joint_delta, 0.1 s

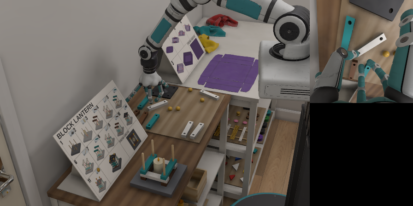R joints 17 68 77 0 36 -151, 643 -173 71, 0 0 -100, -70 72 1, 30, tips 0 -23 147, 112 -36 129, 14 18 146, -13 19 147, -113 -36 129. Torso joints 865. Base. Camera 230 1394 1074, 21 -82 -54, -98 -21 -5

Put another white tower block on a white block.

R500506497497493503499t500500500i500500500m500500500r500500500l500500500 B500500500
